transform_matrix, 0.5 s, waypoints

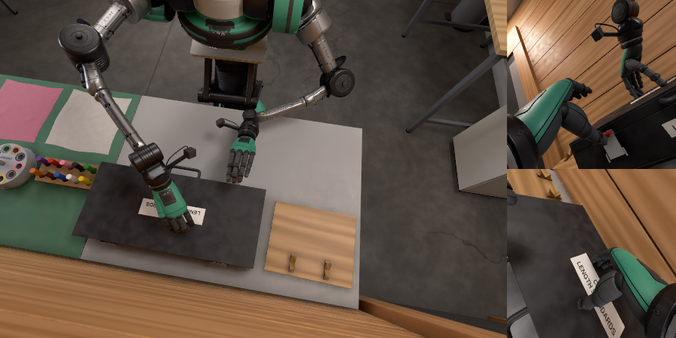R 658 -33 907, 1 -1 -100, 85 53 0, 86, tips 14 -2 125, 21 99 126, 3 99 124, -13 100 122, -28 99 105. L 544 101 932, 93 -4 -37, -37 3 -93, 95, tips 14 11 123, 21 -100 126, 4 -99 125, -13 -101 121, -28 -100 105. Base. Camera 789 183 1687, -35 -3 -94, -12 99 1
right matrix: -0.527 0.850 0.010 0.658 0.850 0.527 -0.007 -0.033 -0.011 0.004 -1.000 0.907; gripper: 0.086; thumb: 0.014 -0.002 0.125; index: 0.021 0.099 0.126; middle: 0.003 0.099 0.124; ring: -0.013 0.100 0.122; little: -0.028 0.099 0.105
left matrix: -0.052 -0.372 0.927 0.544 -0.999 0.031 -0.044 0.101 -0.012 -0.928 -0.373 0.932; gripper: 0.095; thumb: 0.014 0.011 0.123; index: 0.021 -0.100 0.126; middle: 0.004 -0.099 0.125; ring: -0.013 -0.101 0.121; little: -0.028 -0.100 0.105
base: 0.000 0.000 0.000

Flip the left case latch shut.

right matrix: -0.529 0.849 -0.001 0.659 0.849 0.529 -0.009 -0.035 -0.007 -0.005 -1.000 0.893; gripper: 0.087; thumb: 0.015 -0.004 0.124; index: 0.021 0.097 0.126; middle: 0.004 0.099 0.125; ring: -0.012 0.099 0.122; little: -0.029 0.099 0.105
left matrix: -0.047 -0.344 0.938 0.539 -0.999 0.027 -0.040 0.103 -0.011 -0.939 -0.345 0.930; gripper: 0.074; thumb: 0.019 -0.010 0.126; index: 0.021 -0.102 0.125; ring: -0.013 -0.100 0.121
